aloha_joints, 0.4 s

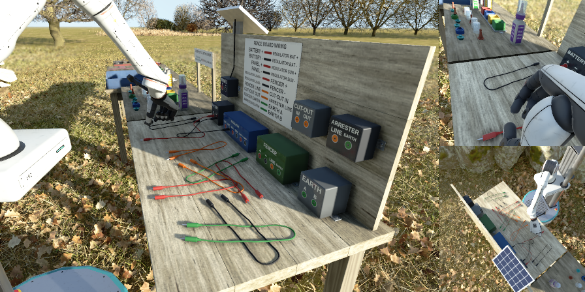R joints -42 39 106 -88 -38 103, 390 523 88, -38 17 -91, 42 91 0, 8, tips 24 46 154, 25 88 157, 9 62 106, -14 57 94, -30 56 85. Torso joints 591. Base. Camera 606 -636 495, 7 91 -42, 100 -7 0
[-0.731, 0.679, 1.851, -1.531, -0.671, 1.804, 0.06, 0.024, 0.046, 0.154, 0.025, 0.088, 0.157, 0.009, 0.062, 0.106, -0.014, 0.057, 0.094, -0.030, 0.056, 0.085, 0.591, 0.000, 0.000, 0.000]

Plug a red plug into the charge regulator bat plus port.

[-0.707, 0.857, 1.574, -1.754, -0.923, 1.935, 0.06, 0.024, 0.045, 0.154, 0.025, 0.089, 0.157, 0.009, 0.062, 0.105, -0.014, 0.057, 0.094, -0.029, 0.055, 0.085, 0.591, 0.000, 0.000, 0.000]
